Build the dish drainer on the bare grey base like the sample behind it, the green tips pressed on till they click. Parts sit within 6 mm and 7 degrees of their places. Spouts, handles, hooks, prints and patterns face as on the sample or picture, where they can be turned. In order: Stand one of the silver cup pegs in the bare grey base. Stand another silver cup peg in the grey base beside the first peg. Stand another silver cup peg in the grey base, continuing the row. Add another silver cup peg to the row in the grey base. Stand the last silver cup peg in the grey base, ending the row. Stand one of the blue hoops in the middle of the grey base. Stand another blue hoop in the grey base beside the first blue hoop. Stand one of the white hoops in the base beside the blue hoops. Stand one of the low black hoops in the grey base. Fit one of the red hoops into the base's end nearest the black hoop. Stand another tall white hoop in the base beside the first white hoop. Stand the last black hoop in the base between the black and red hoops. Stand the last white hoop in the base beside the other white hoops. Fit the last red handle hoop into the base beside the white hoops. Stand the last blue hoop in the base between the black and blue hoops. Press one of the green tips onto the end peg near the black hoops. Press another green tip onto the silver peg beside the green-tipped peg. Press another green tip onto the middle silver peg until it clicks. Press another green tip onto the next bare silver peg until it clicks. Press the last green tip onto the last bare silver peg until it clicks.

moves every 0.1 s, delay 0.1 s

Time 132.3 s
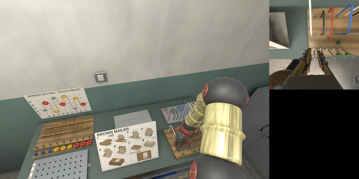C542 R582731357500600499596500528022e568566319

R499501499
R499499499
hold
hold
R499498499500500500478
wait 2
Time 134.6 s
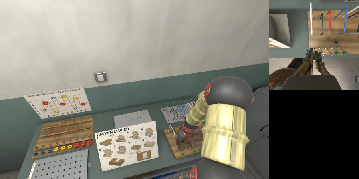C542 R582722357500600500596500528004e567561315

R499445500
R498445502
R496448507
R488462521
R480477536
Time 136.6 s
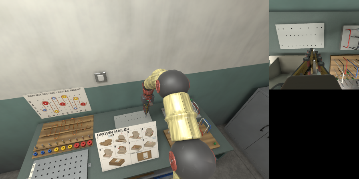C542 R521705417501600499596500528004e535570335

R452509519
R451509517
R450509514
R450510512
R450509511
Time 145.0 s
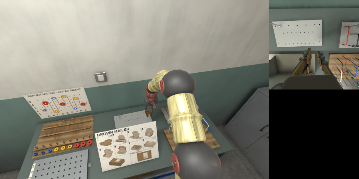C542 R532706410499600500596500528022e538568332

R545498470
R544499469
R543499468
R542499466
R541498465
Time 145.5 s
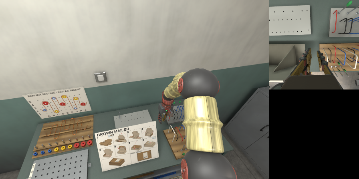C542 R556706394499600500596500528022e550561324

R539498463
R538498462
R537498461
R535500460
R533504460
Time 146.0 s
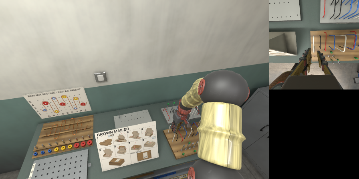C542 R578706375499600501596500528022e560556314

R531510462
R523517470
R515522479
R507521489
R502515495
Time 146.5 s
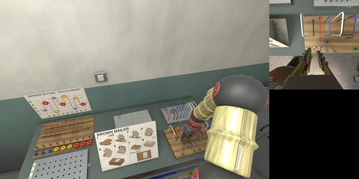C542 R591715360499600500596501528022e569557310

R499507499
hold
hold
hold
hold
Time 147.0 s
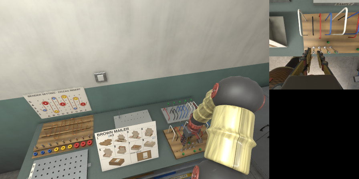C542 R591719360500600500596500528022e570559312

hold
hold
R498498499
hold
hold
R499499498
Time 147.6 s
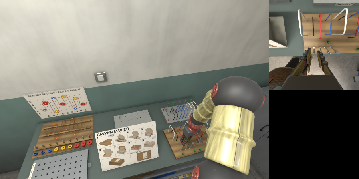C542 R591719360500600500596500528022e570559312

hold
R499504498
R499514498
R499522497
R500526498
R500523498
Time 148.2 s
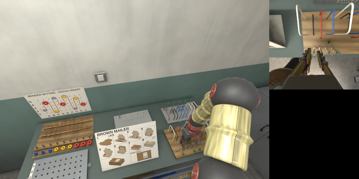C542 R591725360500600500596500528022e572563316

R499517498
R499508499
R499502498
hold
hold
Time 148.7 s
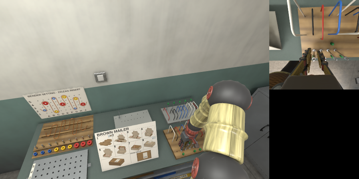C542 R591733359500600500596500528022e574569320

hold
R499499499500500500478
hold
R499498499
hold
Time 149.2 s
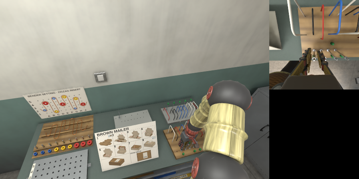C542 R591733359500600500596500528022e574569320

hold
hold
hold
hold
hold
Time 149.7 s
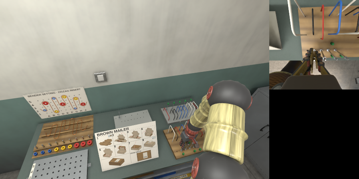C542 R591733359500600500596500528005e574569320

hold
hold
hold
R499488499
R499475499
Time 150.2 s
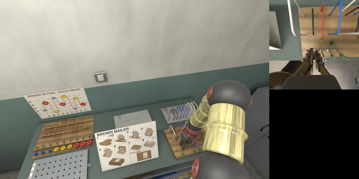C542 R591733359500600500596500528004e574569320

R500460499
R499451500
R498447506
R497450516
R494466532
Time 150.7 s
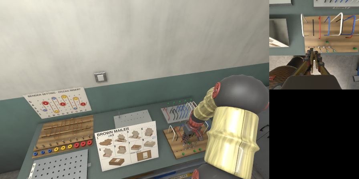C542 R590710362500600501596499528004e568556309

R490483547
R486497554
R484503554
R482506551
R479505549
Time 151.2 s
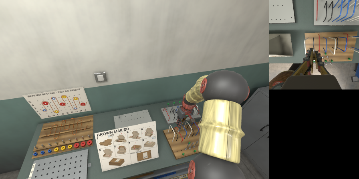C542 R583705387500600499596500528004e564558317

R476505547
R473506547
R469507546
R466506544
R463506541
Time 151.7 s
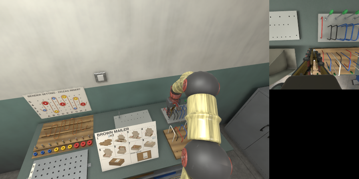C542 R569709413501600499596500528004e558570333

R460506538
R457506533
R454505530
R451506526
R449506522
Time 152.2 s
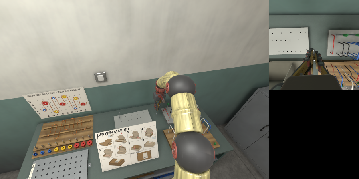C542 R546713431501600499596500528004e547582345

R448506517
R447505514
R446506510
R445506506
R445506503
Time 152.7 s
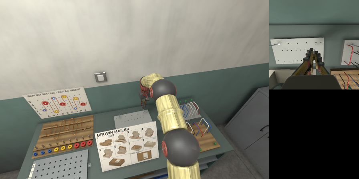C542 R518717439501600499596499528004e533592350

R445505501
R445506498
R447506496
R454507494
R463508494
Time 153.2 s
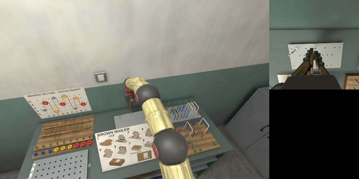C542 R488721439501600500596499528004e517600351

R475508495
R486507497
R496503499
hold
R501498499
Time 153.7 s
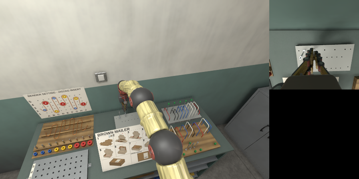C542 R478725438500600500596500528004e511605351

hold
hold
hold
R503497499
hold
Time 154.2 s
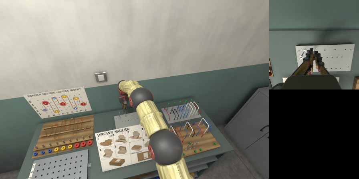C542 R478725438500600500596500528004e511605351

hold
R502498498
hold
hold
R503500495
R504501492
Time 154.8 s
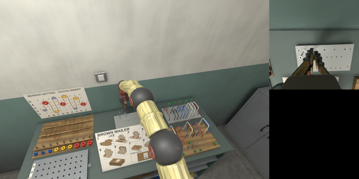C542 R478725437500600500596500528004e511604351

R503501493
R502500496
R502502497
R502504498
R501505499
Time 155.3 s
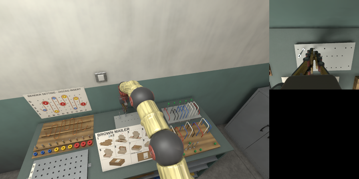C542 R479727435500600500596500528004e511603350

R501505499
hold
R502502498
hold
hold
R502505498
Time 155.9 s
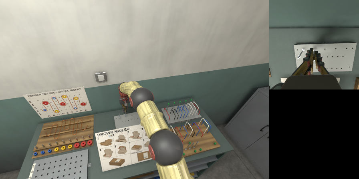C542 R479729436500600500596500528004e511605351

R502509497
R502512497
R502513496
R502514496
R503513496
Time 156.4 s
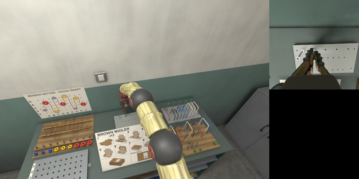C542 R479732436500600500596500528004e511607352

R503510496
hold
hold
R502504497499499500516
R502498498
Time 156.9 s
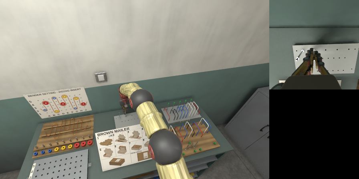C542 R479732436500600500596500528004e510608353

R501497499
hold
hold
hold
R502498498
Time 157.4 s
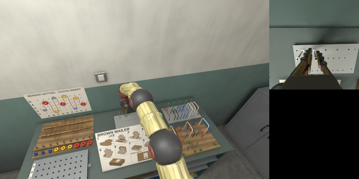C542 R479732435500600500596500529021e511607351

hold
hold
hold
R501488499
R501476499
R502461499
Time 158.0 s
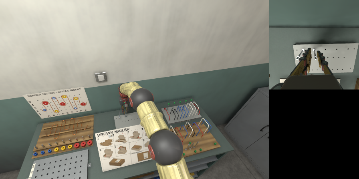C542 R479729435500600500596500529022e511606351

R505454497
R518455495
R533464489
R544477485
R549487483
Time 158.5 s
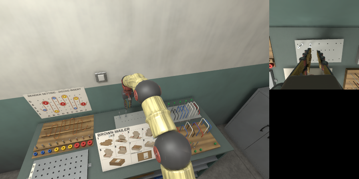C542 R489709432500600500596500529022e517589346

R552496480
R551498479
R550499477
R550499477500501499500
R549499476
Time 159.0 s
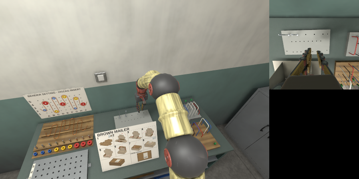C542 R515708422499600500596501529022e530577339

R549499474
R548499473
R547499472
R546499471
R545499470
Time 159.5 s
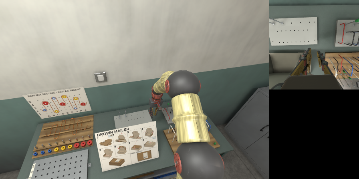C542 R541708409500600500596500528022e543569332

R545499469
R544499468
R543499468
R542499466
R541499465
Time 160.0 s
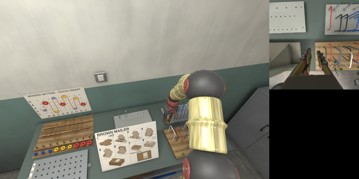C542 R565709393499600500596500528022e555562324

R540499464
R539499463
R539499463
R538502462
R535506463
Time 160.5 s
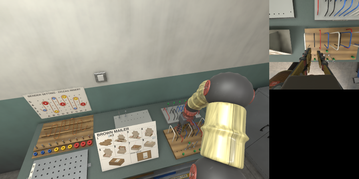C542 R588709374499600500596500528022e565558315

R528512469
R520516476
R511516486
R504513494
R501506498
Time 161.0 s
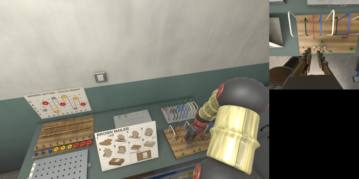C542 R599717363500600500596500528022e574560312

hold
hold
R499498498
hold
hold
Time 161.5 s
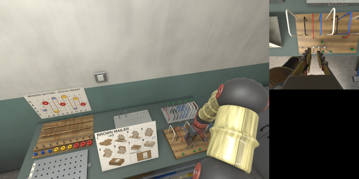C542 R600718362500600500596500528022e575561313

R498499499
hold
R498499499
hold
hold
hold
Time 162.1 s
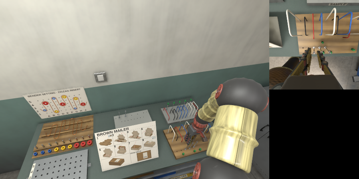C542 R599719362500600500596500528022e574561313

R500508498
R500519497
R499526497
R499526498
R499520498
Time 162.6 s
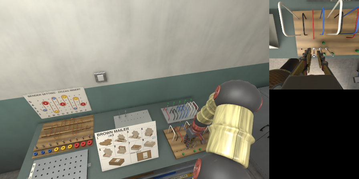C542 R599728362500600499596500528022e577566317

R499512498
R499505498
hold
hold
hold
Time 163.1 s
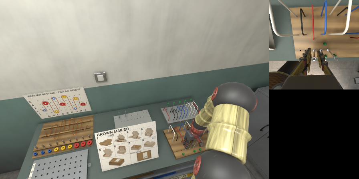C542 R599733362500600500596500528022e578571320

R499498499500500500478
hold
hold
hold
hold
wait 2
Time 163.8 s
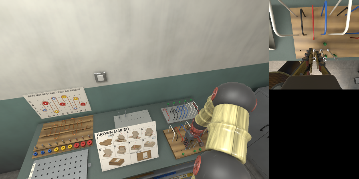C542 R599733362500600500596500528008e578571320

hold
hold
hold
hold
hold
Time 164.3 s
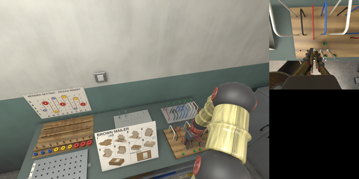C542 R599733362500600500596500528004e578571320

R500488499
R500477499
R499463499
R499454499
R499447499
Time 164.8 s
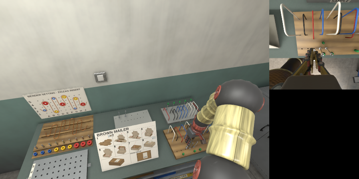C542 R599722361500600500596500528004e576565315

R500445499
R500445499
R499446501
R493449505
R485455511
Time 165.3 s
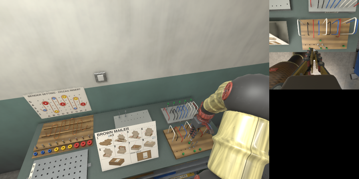C542 R599694362501600500596499528004e568549300

R472473520
R462492528
R458507531
R458512532
R459514530
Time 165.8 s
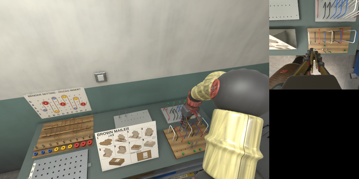C542 R582686375501600499596499528004e560546301

R459514529
R459515529
R458515530
R458515530
R458515530
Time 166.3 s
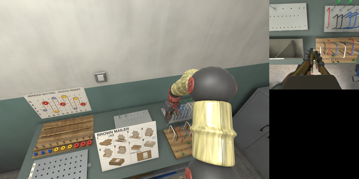C542 R560695392501600499596500528004e553554315

R459515530
R459514531
R459515530
R459515530
R459515530
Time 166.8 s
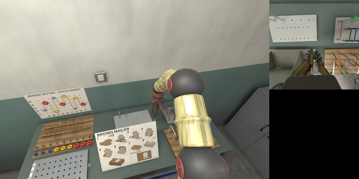C542 R538703408501600499596500528004e543564328

R459515531
R460515530
R460515530
R460515530
R460515530
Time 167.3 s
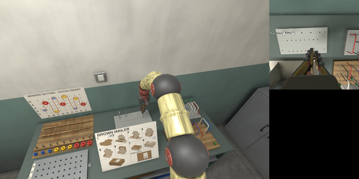C542 R516712424501600499596500528004e532578340

R460515530
R462517529
R468517524
R475517518
R485514512
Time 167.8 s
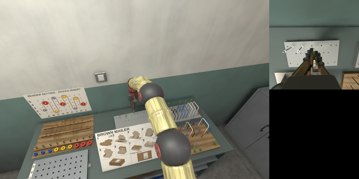C542 R496721438501600499596499528004e521597350

R493511506
R499505502
R501501499
hold
hold
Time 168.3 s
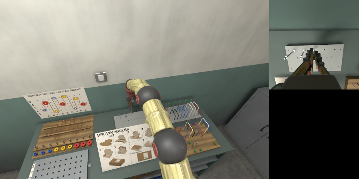C542 R492725441500600500596500528004e518604353

hold
hold
R502498499
R504498499
hold
hold
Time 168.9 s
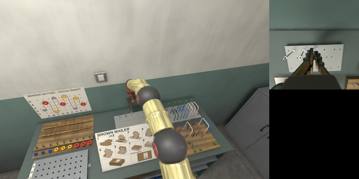C542 R493725441500600500596500528004e519604353

hold
R501499496
R502501493
R503501493
R502500495
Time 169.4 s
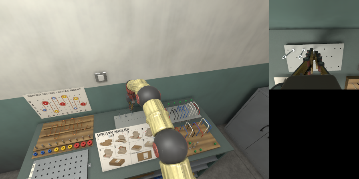C542 R493726440500600500596500528004e519603352

R502502497
R501504498
R501505499
R501505499
R502504498
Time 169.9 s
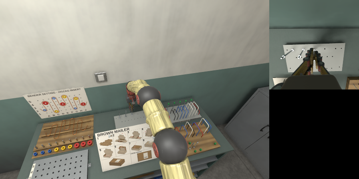C542 R493728439500600500596500528004e519604353

hold
hold
R502505498
R502509497
R502511497
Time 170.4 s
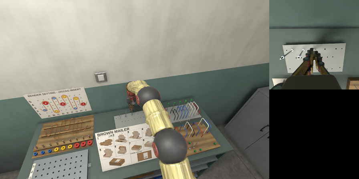C542 R493730440500600500596500528004e518605354

R502512497
R502513496
R503513496
R503510496
hold
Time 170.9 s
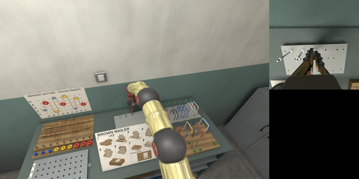C542 R493733440500600500596500528004e518607355

hold
R502504498499499500516
R502498499
R502497498500500499500
R502497498
